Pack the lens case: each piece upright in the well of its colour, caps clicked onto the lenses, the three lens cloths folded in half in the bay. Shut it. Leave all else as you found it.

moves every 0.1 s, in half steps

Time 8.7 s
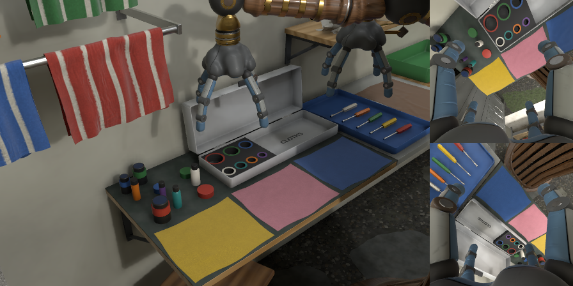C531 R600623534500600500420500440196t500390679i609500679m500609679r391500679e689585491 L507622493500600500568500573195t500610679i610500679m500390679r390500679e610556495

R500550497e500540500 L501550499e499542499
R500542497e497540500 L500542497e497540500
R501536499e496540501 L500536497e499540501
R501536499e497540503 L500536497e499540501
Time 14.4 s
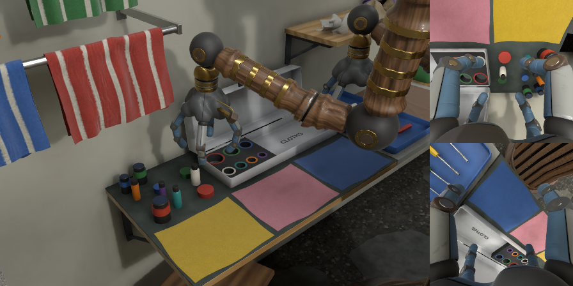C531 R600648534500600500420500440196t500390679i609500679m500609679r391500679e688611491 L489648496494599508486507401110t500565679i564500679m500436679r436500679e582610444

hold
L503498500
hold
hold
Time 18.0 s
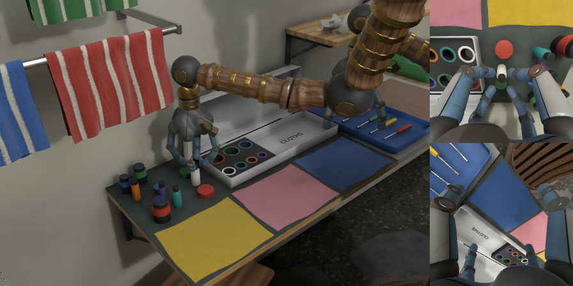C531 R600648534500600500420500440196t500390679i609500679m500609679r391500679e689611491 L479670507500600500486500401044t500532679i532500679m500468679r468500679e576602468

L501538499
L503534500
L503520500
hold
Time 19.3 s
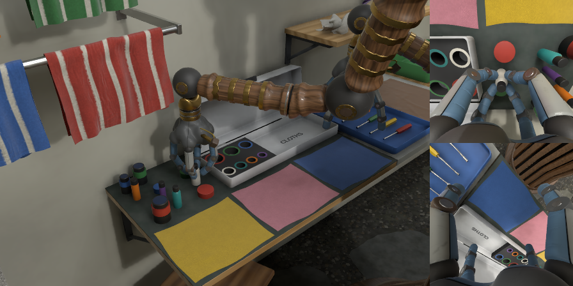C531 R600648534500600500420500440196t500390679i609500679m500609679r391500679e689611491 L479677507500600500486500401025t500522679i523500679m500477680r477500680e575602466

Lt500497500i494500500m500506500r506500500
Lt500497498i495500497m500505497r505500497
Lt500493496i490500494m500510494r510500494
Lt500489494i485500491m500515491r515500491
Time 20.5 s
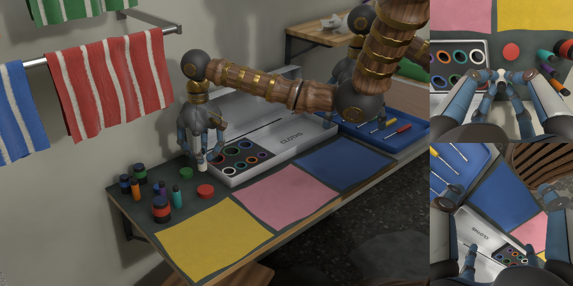C531 R600648534500600500420500440196t500390679i609500679m500609679r391500679e689611491 L486664508499600500486500401022t500521679i521500679m500479679r479500679e580604464

L551484502499500499500
L555496503
L557500502
L555502501e517512457
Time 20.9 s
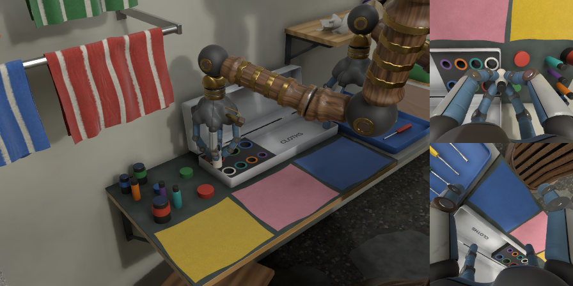C531 R600648534500600500420500440196t500390679i609500679m500609679r391500679e689611491 L498663509499600500486499401022t500521679i521500679m500479679r479500679e585607454

L551508502
L542514504
L524510502
L508504500
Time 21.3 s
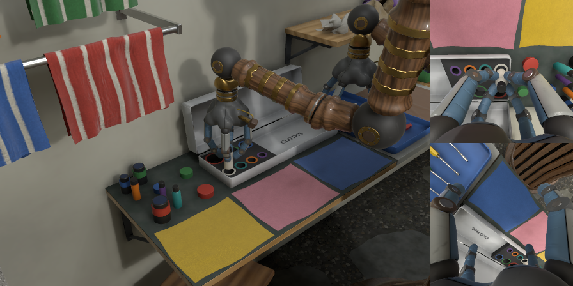C531 R600648534500600500420500440196t500390679i609500679m500609679r391500679e689611491 L505665510499600499486499401022t500521679i521500679m500479679r479500679e586609446

hold
hold
hold
L503502497
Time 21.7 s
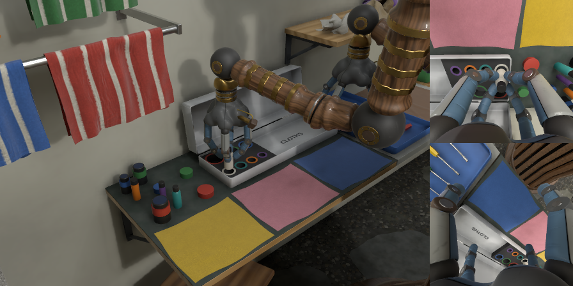C531 R600648534500600500420500440196t500390679i609500679m500609679r391500679e689611491 L505665510500600500486500401022t500521679i521500679m500479679r479500679e586609446

L503508497
L501510499
L503510500t500490494m499514493r514501492
L503510500
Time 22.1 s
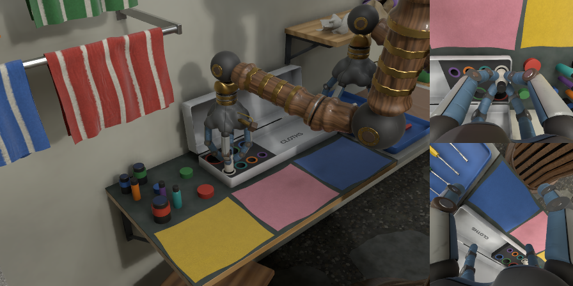C531 R600648534500600500420500440196t500390679i609500679m500609679r391500679e689611491 L505668510500600500486500401022t500521679i521500679m500479679r479500679e586609445

L501510499
L501510499
L501510499
L501508499
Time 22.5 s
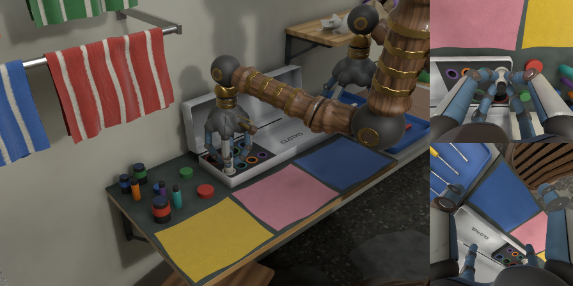C531 R600648534500600500420500440196t500390679i609500679m500609679r391500679e689611491 L505671510500600500486500401022t500521678i521500679m500479679r479500679e585609445

L501508499
L503510497
L503510497
L501510499
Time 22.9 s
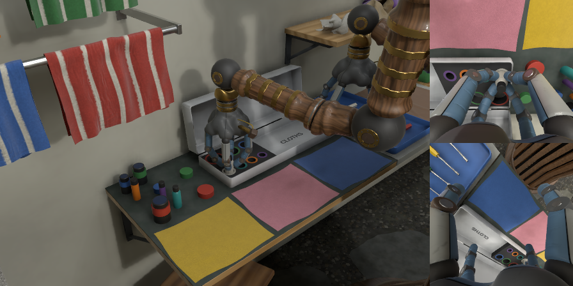C531 R600648534500600500420500440196t500390679i609500679m500609679r391500679e689611491 L505673510500600500486500401022t500521678i521500679m500479679r479500679e585610444

L501510499
L501510499
L501508499
L503508497
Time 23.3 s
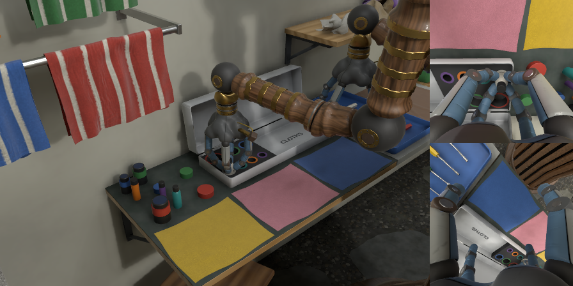C531 R600648534500600500420500440196t500390679i609500679m500609679r391500679e689611491 L505675510500600500486500401022t500521678i521500679m500479679r479500679e585610443

L503508497
L501498499
hold
hold
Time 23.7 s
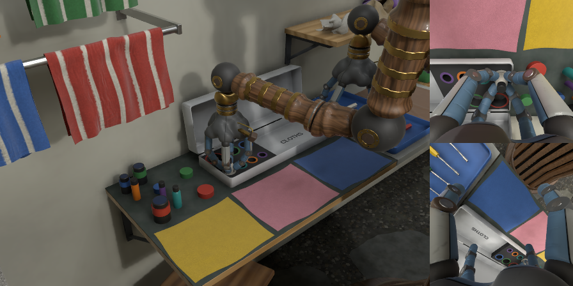C531 R600648534500600500420500440196t500390679i609500679m500609679r391500679e689611491 L505675510500600500486500401022t500521678i520500679m500479679r479500678e585610443

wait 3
Lt500492496i488500493m500511494r512500494
Lt500497499i495500498m500504498r505500498
Lt500501500i501500500m500499500r499500500
Lt500501500i501500500m500499500r499500500
Lt500502500i502500500m500498500r498500500
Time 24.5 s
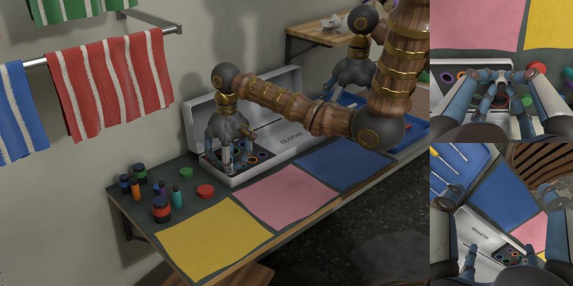C531 R600648534500600500420500440196t500390679i609500679m500609679r391500679e689611491 L505675510500600500486500401027t500523679i523500679m500477679r476500679e585610443

Lt500502500i502500500m500498500r498500500
Lt500505500i506500500m500494500r495500500
Lt500506500i507500500m500494500r494500500
hold
Li503500500
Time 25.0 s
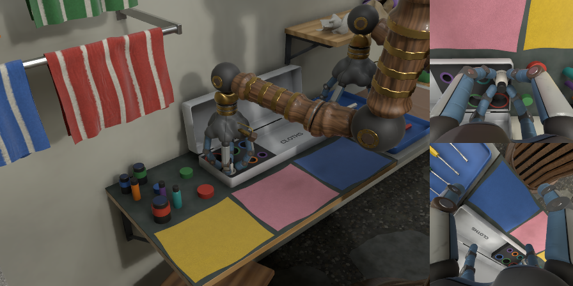C531 R600648534500600500420500440196t500390679i609500679m500609679r391500679e689611491 L505675510500600500486500401039t500529679i529500679m500471679r470500679e585610443

hold
hold
L503476497
L503456497
L496450496
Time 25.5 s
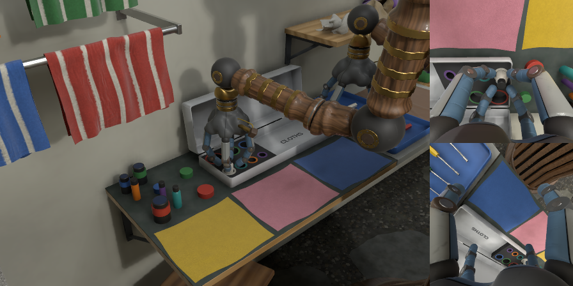C531 R600648534500600500420500440196t500390679i609500679m500609679r391500679e689611491 L505671510500600500486500401039t500530679i530500679m500471679r470500679e585610443

L486452488
L473460476500496500500
L460472466499492501500
L448486459497486503500e496492537
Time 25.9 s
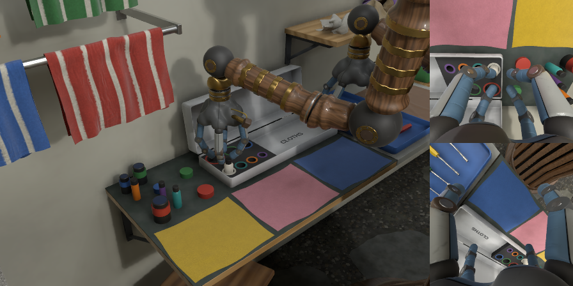C531 R600648534500600500420500440196t500390679i609500679m500609679r391500679e689611491 L499662505500600500489500401039t500530679i530500679m500471679r470500679e584609448

L442496453494480505500e493490539
L441498451493478507500e489490538
L438498451494478508500e485488536
L437500450496478507500
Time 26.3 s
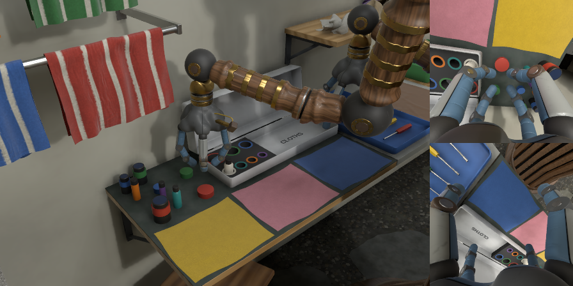C531 R600648534500600500420500440196t500390679i609500679m500609679r391500679e689611491 L485662494496600496505496400039t500530679i530500679m500471679r470500679e582607456

L439500450494478505500
L441502451493480507500
L446504457496484507500
L457508466497490506500
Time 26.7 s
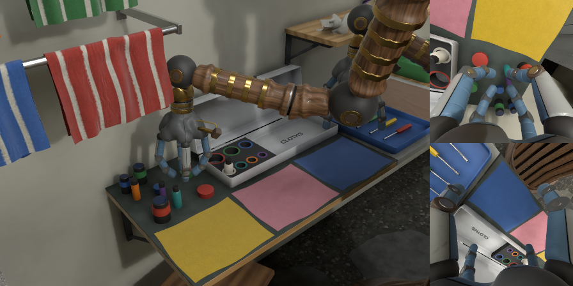C531 R600648534500600500420500440196t500390679i609500679m500609679r391500679e689611491 L472663484494599491519493402039t500530679i530500679m500471679r470500679e576604462

L471512475
L486508488
L499502496
hold
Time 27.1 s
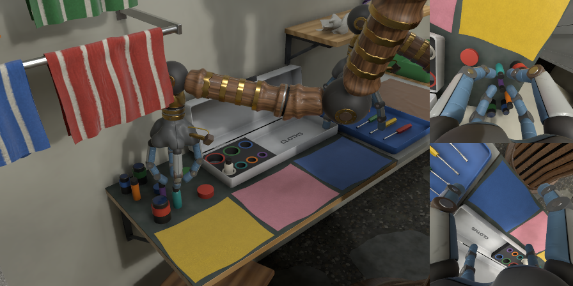C531 R600648533500600500420500440196t500390679i609500679m500609679r391500679e689611491 L467665480494599490521492403039t500530679i530500679m500471679r470500679e573603463

hold
L500514500e500498508
L500530500
L500536500
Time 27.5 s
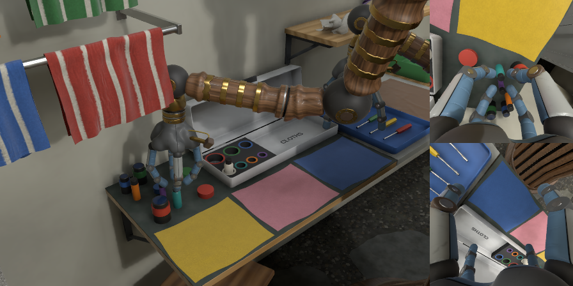C531 R600648533500600500420500440196t500390679i609500679m500609679r391500679e689611491 L467667481493599490521492403039t500530679i530500679m500471679r470500679e573603463

L500536497
L501536499
L501532501
L503518500
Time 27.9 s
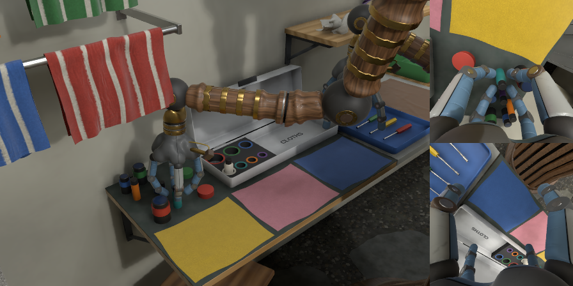C531 R600648533500600500420500440196t500390679i609500679m500609679r391500679e689611491 L467676480494599490521492403039t500530679i530500679m500471679r470500679e573604462

hold
hold
hold
Lt500497500i497500500m500503500r503500500
L501498499499500501500t500495500i495500500m500505500r505500500
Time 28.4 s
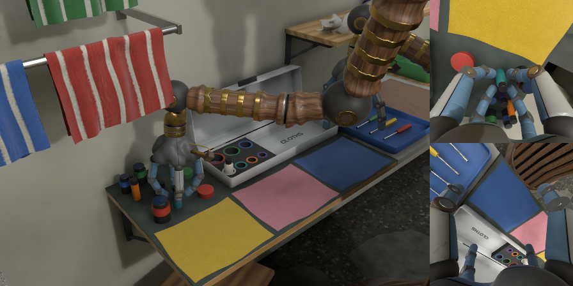C531 R600648534500600500420500440196t500390679i609500679m500609679r391500679e689611491 L467677480493599490521492403039t500530679i530500679m500471679r470500679e573604462

Lm500505500r505500500
Lt500495500i495500500m500506500r506500500
Lt500495500i495500500m500506500r506500500
Lt500495500i495500500m500506500r506500500
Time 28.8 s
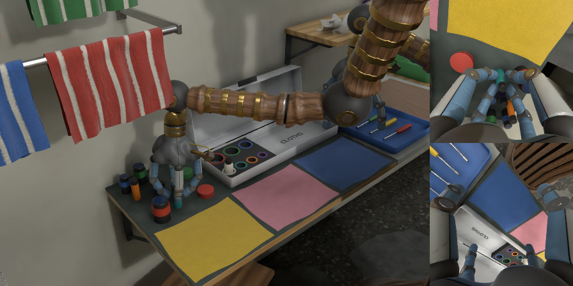C531 R600648534500600500420500440196t500390679i609500679m500609679r391500679e689611491 L467677480493599490521491403025t500523679i523500679m500477679r477500679e573604462

Lt500495500i495500500m500506500r506500500
Lt500500499i494500500m500501500r506500500
Lt500497498i496500498m500505497r505500497
Lt500493496i491500494m500511493r510500493
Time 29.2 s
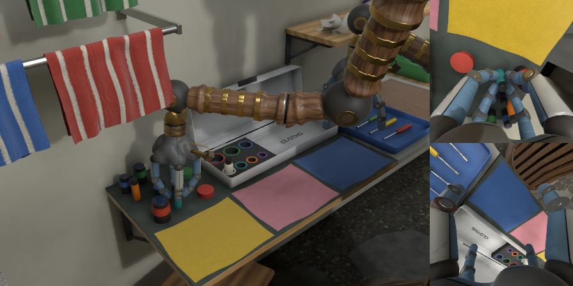C531 R600648534500600500420500440196t500390679i609500679m500609679r391500679e689611491 L467677480493599490521491403022t500521679i521500680m500479680r480500681e573604462

Lt500489495i486500491m500516491r515500490
Li485500491m500516491
L503494500m500515492
L504478502
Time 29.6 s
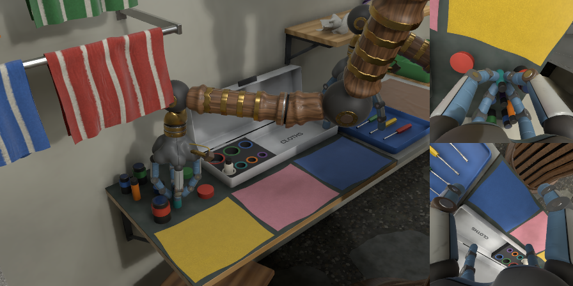C531 R600648534500600500420500440196t500390679i609500679m500609679r391500679e689611491 L467677480493599490521491403019t500520678i520500678m500481679r481500679e573604462

L506462503
L514452509e507496513
L528448518
L541444530
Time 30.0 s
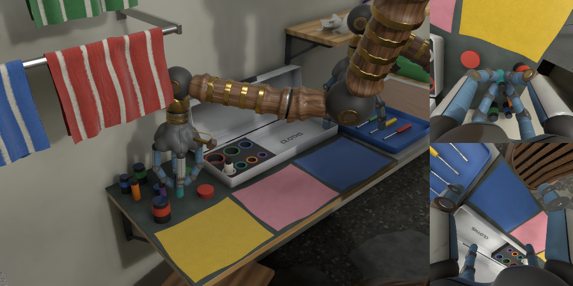C531 R600648533500600500420500440196t500390679i609500679m500609679r391500679e689611491 L470667483492599490521492403019t500520678i520500678m500481679r481500679e576604462

L554444537499502499500
L564456545499514499500
L568470549499526499500
L572478551500534497500e525510468
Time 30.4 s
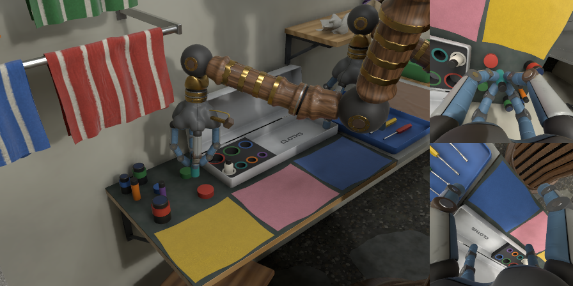C531 R600648534500600500420500440196t500390679i609500679m500609679r391500679e689611491 L482658493491599490511491401019t500520678i520500678m500481679r481500679e582606456

L570482552500536497500e521510470
L569484551501530499500e515508472
L568488549500524497500
L562492546
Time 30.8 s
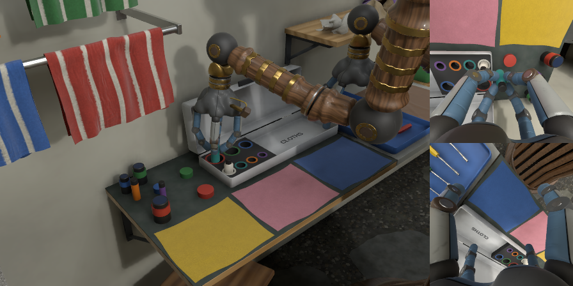C531 R600648534500600500420500440196t500390679i609500679m500609679r391500679e689611491 L497654504489599492488491401019t500520678i520500678m500481679r481500679e586609449

L558498542501504499500
L555500539
L553500536
L546508531
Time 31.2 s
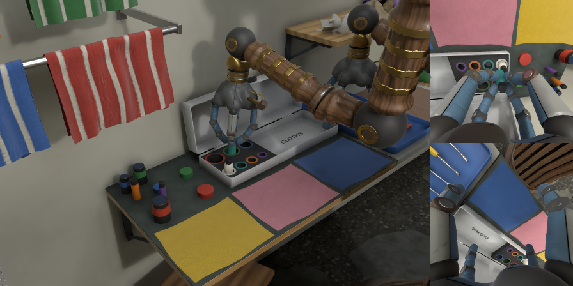C531 R600648534500600500420500440196t500390679i609500679m500609679r391500679e689611491 L509654513489599493486491401019t500520678i520500678m500481679r481500679e587609446

L537518525
L524530514
L511536506
L503538500
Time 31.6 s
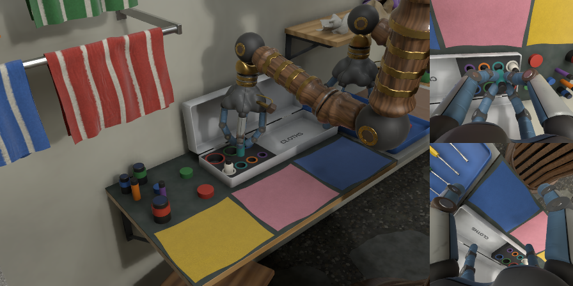C531 R600648534500600500420500440196t500390679i609500679m500609679r391500679e689611491 L514660517490599493486491401019t500520678i520500678m500481679r481500679e587610444

L501536499
L503522497500500500500
hold
hold
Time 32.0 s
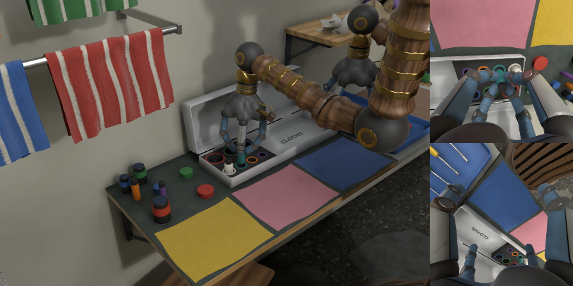C531 R600648534500600500420500440196t500390679i609500679m500609679r391500679e689611491 L515666517490599492486491401019t500520678i520500678m500481679r481500679e586610442

hold
hold
L500502497
L500508497
L500510497
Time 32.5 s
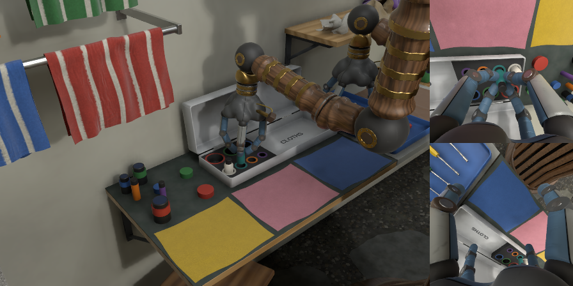C531 R600648534500600500420500440196t500390679i609500679m500609679r391500679e689611491 L515667517490599492486491401019t500520678i520500678m500481679r481500679e586610442

L501510499
L501510499
L503510497
L503508497
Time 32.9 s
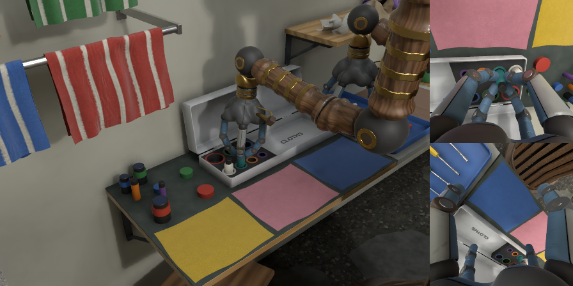C531 R600648534500600500420500440196t500390679i609500679m500609679r391500679e689611491 L515669517490599492487491401019t500520678i520500678m500481679r481500679e586610441

L501508499
L501510499
L501510499
L503510500
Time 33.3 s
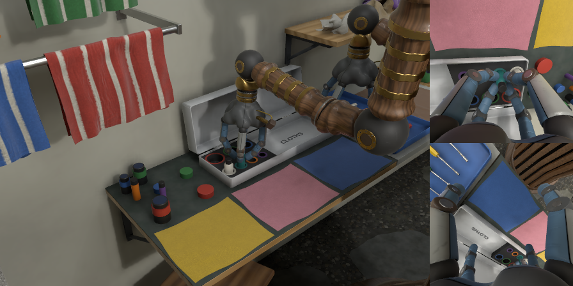C531 R600648534500600500420500440196t500390679i609500679m500609679r391500679e689611491 L514672517490599492486491401019t500520678i520500678m500481679r481500679e586610440

L503508500e508498509
L501508499
L501510499
L500510497
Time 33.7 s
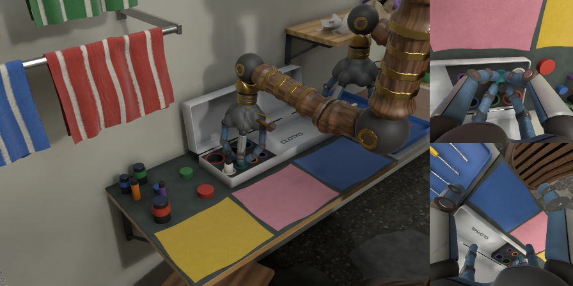C531 R600648534500600500420500440196t500390679i609500679m500609679r391500679e689611491 L515674517490599492486491401019t500520678i520500678m500481679r481500679e586610441

L501508499
L501508499
L501506499
L501498499
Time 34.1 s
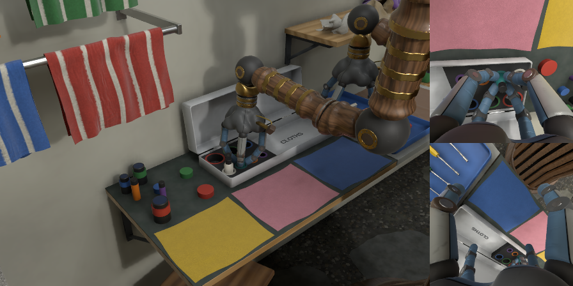C531 R600648534500600500420500440196t500390679i609500679m500609679r391500679e689611491 L514676517490599492486491401019t500520678i520500678m499481679r481500679e586610441

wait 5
Li487500493m501513493r513500493
Lt500496498i494500497m500506497r506500497
Lt500501500i501500500m500499500r499500500
hold
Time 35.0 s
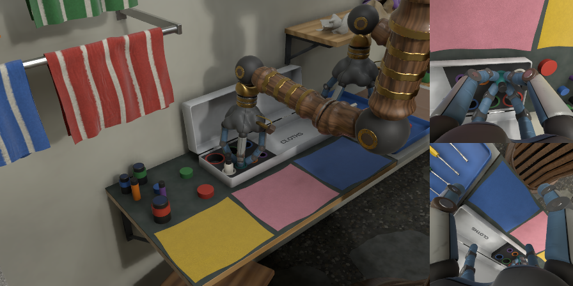C531 R600648534500600500420500440196t500390679i609500679m500609679r391500679e689611491 L514675517490599492486491401022t500521679i521500679m499479679r479500679e586610441

Lt500502500i502500500m500499500r499500500
Lt500502500i502500500m500498500r498500500
Lt500504500i504500500m500496500r496500500
Lt500505500i505500500m500493500r494500500
Lm500495500
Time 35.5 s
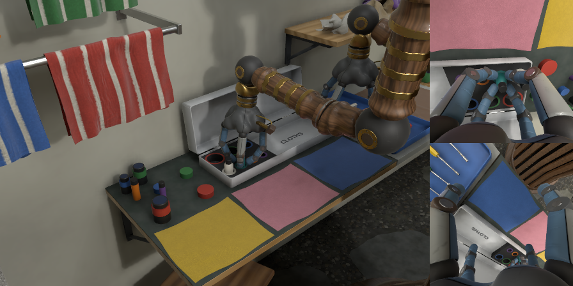C531 R600648534500600500420500440196t500390679i609500679m500609679r391500679e689611491 L514675517490599492486491401030t500525679i525500679m499475679r476500679e586610441

hold
Lt500501500
hold
hold
L503476497t500499500m501501500r501500500
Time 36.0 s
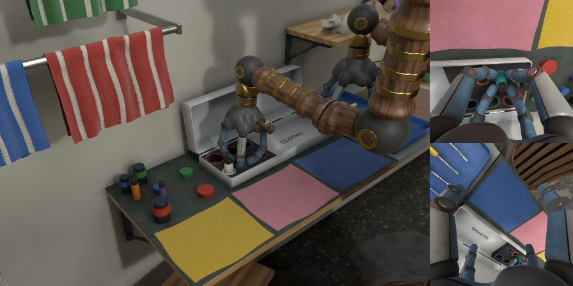C531 R600648534500600500420500440196t500390679i609500679m500609679r391500679e689611491 L515675517490599492486491401035t500527679i527500679m499473679r473500679e586610441

L502456496
L495450494
L486452488
L470460479
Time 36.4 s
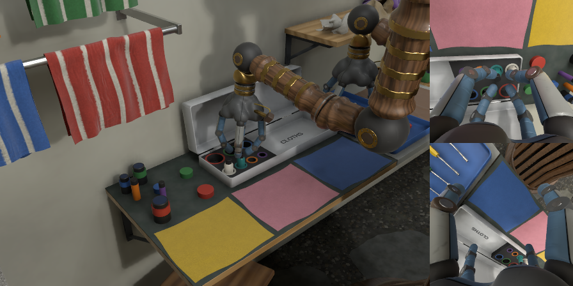C531 R600648534500600500420500440196t500390679i609500679m500609679r391500679e689611491 L512664515490599493486491401033t500526679i527500679m500473679r473500679e586610442

L454472472
L440486465500502497500
L432494462500502497500e500490550
L429498462500502497500
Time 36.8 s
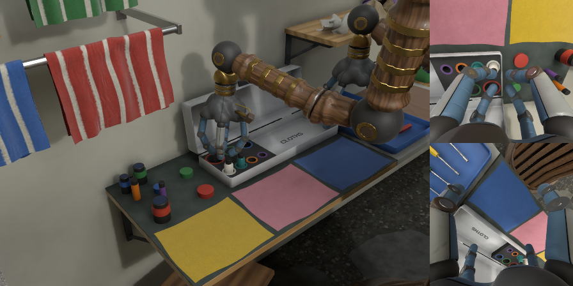C531 R600648534500600500420500440196t500390679i609500679m500609679r391500679e689611491 L500662509492599493485492401033t500526679i527500679m500473679r473500679e586608449

L429498462500502497500
L426498462
L428498464500502500500
L429500462500502500500
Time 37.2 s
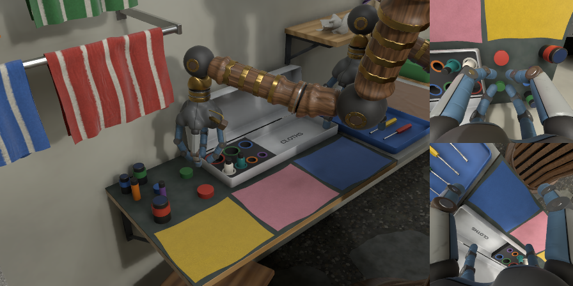C531 R600648534500600500420500440196t500390679i609500679m500609679r391500679e689611491 L482662500495600494483493402033t500526679i527500679m500473679r473500679e581605460

L428498461500502500500e459478547
L428498464500502500500
L429498465500502500500
L433500464499502499500
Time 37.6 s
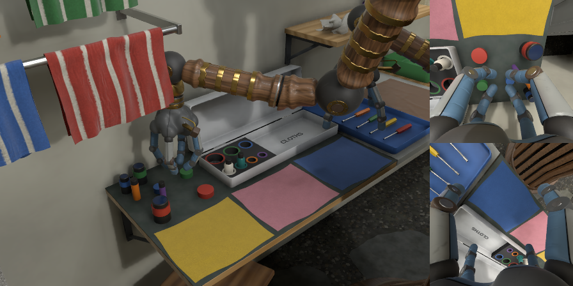C531 R600648534500600500420500440196t500390679i609500679m500609679r391500679e689611491 L466662491497600494481493402033t500526679i527500679m500473679r473500679e570600469

L440504465500502500500
L454510472
L470514479
L486508488
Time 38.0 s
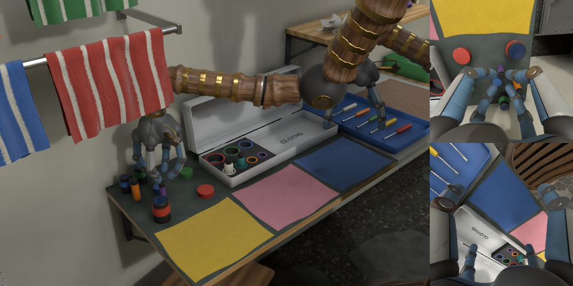C531 R600648533500600500420500440196t500390679i609500679m500609679r391500679e689611491 L456665486498600494481493402033t500526679i527500679m500473679r473500679e561597471

Le497496508
L504498502
L504498502500500500500
hold
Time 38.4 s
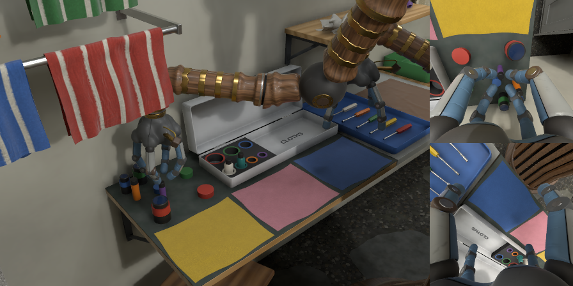C531 R600648534500600500420500440196t500390679i609500679m500609679r391500679e689611491 L456665486497600494481494402033t500526679i527500679m500473679r473500679e561597472

L501500499
L503510500
L503522500
L503528500
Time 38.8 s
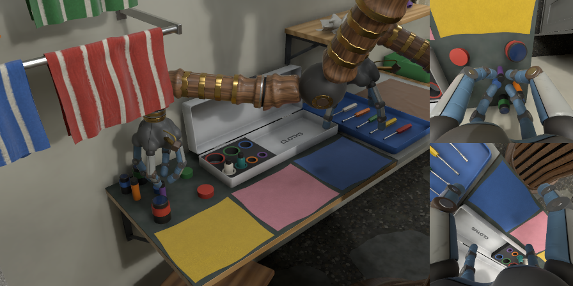C531 R600648533500600500420500440196t500390679i609500679m500609679r391500679e689611491 L456667486498600494481493402033t500526679i527500679m500473679r473500679e561597472

L504528502
L504526502
L504524502499500501500
L503514500
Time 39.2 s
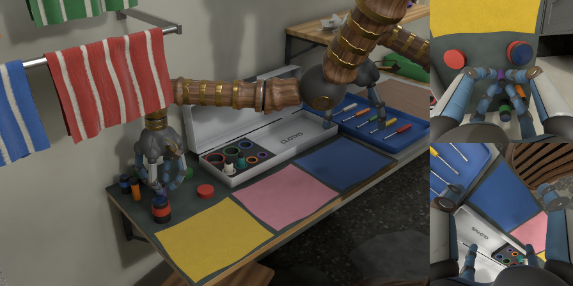C531 R600648533500600500420500440196t500390679i609500679m500609679r391500679e689611491 L457674486498600493481493402033t500526679i527500679m500473679r473500679e561597470

hold
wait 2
L503498500t500498500i498500500m500503500r503500500
L503498500503500500500t500495500i495500500m500505500r505500500
Lm500505500r506500500
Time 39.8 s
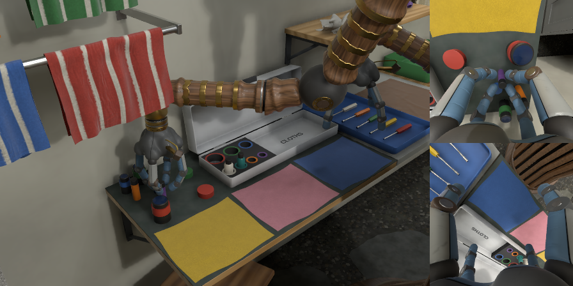C531 R600648533500600500420500440196t500390679i609500679m500609679r391500679e689611491 L457675486497600493481493402031t500525679i526500679m500475679r475500679e561598470

Lt500495500i495500500m500506500r506500500
Lt500495500i495500500m500506500r506500500
Lt500495500i495500500m500506500r506500500
Lt500495500i495500500m500506499r506500499
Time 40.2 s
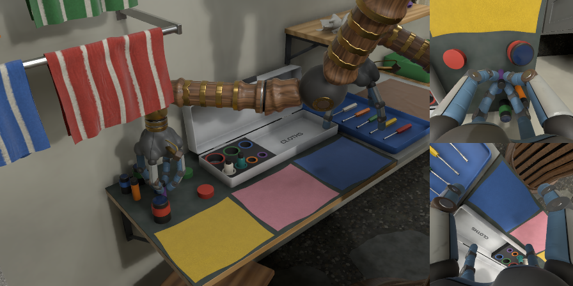C531 R600648533500600500420500440196t500390679i609500679m500609679r391500679e689611491 L457675486497600494481494402016t500518679i520500679m500482680r482500680e561598470

Lt500497500i495500500m500506499r507500499
L503498500t500501500i497500500m500501499r501500499
Lt500496497i494500496m499507496r507500496
Lt500491495i489500493m499513493r513499493
